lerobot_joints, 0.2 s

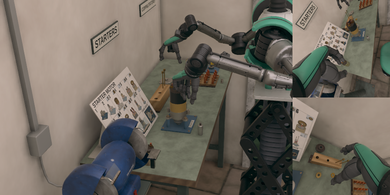R joints 34 36 -30 117 21 -99 50, 492 -196 267, 1 0 -100, 97 -26 1, 89, tips 15 -6 125, 23 99 126, 6 99 125, -10 40 66, -21 39 59. L joints 102 120 -90 130 116 -72 -41, 273 370 343, 0 -1 -100, -64 77 -1, 24, tips 15 -27 124, 23 -67 125, 6 -66 125, -10 -41 66, -21 -39 60. Torso joints 394. Base. Camera 5 1592 956, 30 -85 -44, -95 -31 -5
{"right_j1.pos": 33.7, "right_j2.pos": 35.7, "right_j3.pos": -29.7, "right_j4.pos": 117.2, "right_j5.pos": 21.3, "right_j6.pos": -99.0, "right_j7.pos": 50.2, "right_grip.pos": 93, "right_thumb_x.pos": 14.6, "right_thumb_y.pos": -5.5, "right_thumb_z.pos": 124.9, "right_index_x.pos": 23.4, "right_index_y.pos": 98.7, "right_index_z.pos": 125.8, "right_middle_x.pos": 6.1, "right_middle_y.pos": 99.1, "right_middle_z.pos": 125.4, "right_ring_x.pos": -9.8, "right_ring_y.pos": 40.2, "right_ring_z.pos": 65.9, "right_little_x.pos": -21.3, "right_little_y.pos": 39.4, "right_little_z.pos": 59.5, "left_j1.pos": 101.8, "left_j2.pos": 120.3, "left_j3.pos": -90.2, "left_j4.pos": 130.1, "left_j5.pos": 116.1, "left_j6.pos": -72.0, "left_j7.pos": -41.5, "left_grip.pos": 25, "left_thumb_x.pos": 14.7, "left_thumb_y.pos": -27.4, "left_thumb_z.pos": 124.0, "left_index_x.pos": 23.4, "left_index_y.pos": -67.2, "left_index_z.pos": 125.0, "left_middle_x.pos": 6.2, "left_middle_y.pos": -66.5, "left_middle_z.pos": 124.7, "left_ring_x.pos": -9.8, "left_ring_y.pos": -40.5, "left_ring_z.pos": 66.0, "left_little_x.pos": -21.1, "left_little_y.pos": -39.2, "left_little_z.pos": 59.8, "t1.pos": 393.8, "forward.pos": 0.0, "left.pos": 0.0, "turn_left.pos": 0.0}

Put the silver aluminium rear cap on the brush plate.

{"right_j1.pos": 31.2, "right_j2.pos": 39.2, "right_j3.pos": -25.7, "right_j4.pos": 112.6, "right_j5.pos": 22.9, "right_j6.pos": -93.1, "right_j7.pos": 47.8, "right_grip.pos": 94, "right_thumb_x.pos": 14.7, "right_thumb_y.pos": -5.8, "right_thumb_z.pos": 125.0, "right_index_x.pos": 23.4, "right_index_y.pos": 98.8, "right_index_z.pos": 125.8, "right_middle_x.pos": 6.1, "right_middle_y.pos": 99.3, "right_middle_z.pos": 125.3, "right_ring_x.pos": -9.9, "right_ring_y.pos": 40.5, "right_ring_z.pos": 65.2, "right_little_x.pos": -21.4, "right_little_y.pos": 39.5, "right_little_z.pos": 59.3, "left_j1.pos": 101.8, "left_j2.pos": 120.3, "left_j3.pos": -90.2, "left_j4.pos": 130.1, "left_j5.pos": 116.0, "left_j6.pos": -72.1, "left_j7.pos": -41.5, "left_grip.pos": 26, "left_thumb_x.pos": 14.5, "left_thumb_y.pos": -27.3, "left_thumb_z.pos": 124.0, "left_index_x.pos": 23.4, "left_index_y.pos": -67.2, "left_index_z.pos": 125.0, "left_middle_x.pos": 6.2, "left_middle_y.pos": -66.6, "left_middle_z.pos": 124.7, "left_ring_x.pos": -9.8, "left_ring_y.pos": -40.5, "left_ring_z.pos": 66.0, "left_little_x.pos": -20.8, "left_little_y.pos": -39.2, "left_little_z.pos": 59.9, "t1.pos": 393.8, "forward.pos": 0.0, "left.pos": -0.2, "turn_left.pos": 0.0}
